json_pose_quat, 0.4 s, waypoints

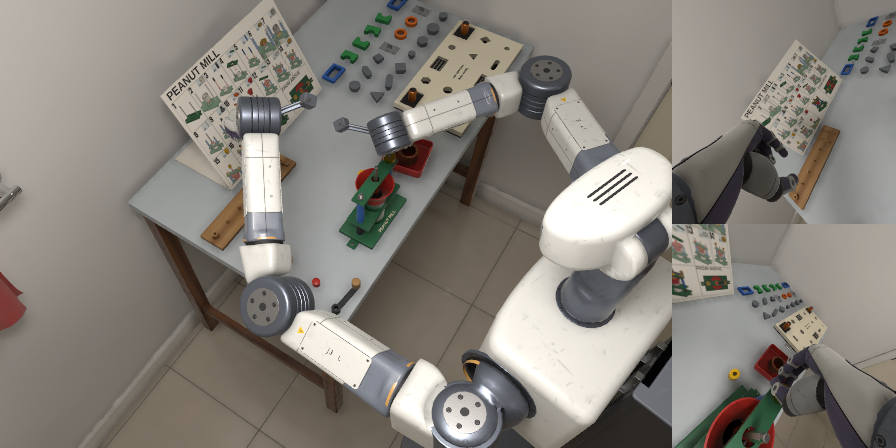R 581 -204 177, 1 0 -100, 47 -88 0, 0, tips 30 48 117, 23 58 123, 5 61 124, -10 43 56, -22 41 51. L 731 40 300, 0 1 -100, -94 33 0, 15, tips 15 -25 125, 15 -68 125, 6 -43 74, -10 -40 66, -21 -40 59. Base. Camera 44 480 1268, 38 -36 -85, -71 -70 -2
{"right": {"position": [0.581, -0.204, 0.177], "rotation": [0.000, 0.970, 0.242, 0.004], "gripper": 0.000, "thumb": [0.030, 0.048, 0.117], "index": [0.023, 0.058, 0.123], "middle": [0.005, 0.061, 0.124], "ring": [-0.010, 0.043, 0.056], "little": [-0.022, 0.041, 0.051]}, "left": {"position": [0.731, 0.040, 0.300], "rotation": [0.002, -0.578, 0.816, 0.002], "gripper": 0.015, "thumb": [0.015, -0.025, 0.125], "index": [0.015, -0.068, 0.125], "middle": [0.006, -0.043, 0.074], "ring": [-0.010, -0.040, 0.066], "little": [-0.021, -0.040, 0.059]}, "base": [0.000, 0.000, 0.000]}

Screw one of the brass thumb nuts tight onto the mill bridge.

{"right": {"position": [0.575, -0.203, 0.179], "rotation": [-0.001, 0.969, 0.246, 0.003], "gripper": 0.003, "thumb": [0.018, 0.037, 0.121], "index": [0.023, 0.062, 0.124], "middle": [0.006, 0.063, 0.123], "ring": [-0.010, 0.041, 0.061], "little": [-0.021, 0.040, 0.056]}, "left": {"position": [0.728, 0.041, 0.302], "rotation": [0.003, -0.579, 0.816, 0.001], "gripper": 0.016, "thumb": [0.015, -0.026, 0.125], "index": [0.015, -0.069, 0.125], "middle": [0.006, -0.044, 0.074]}}
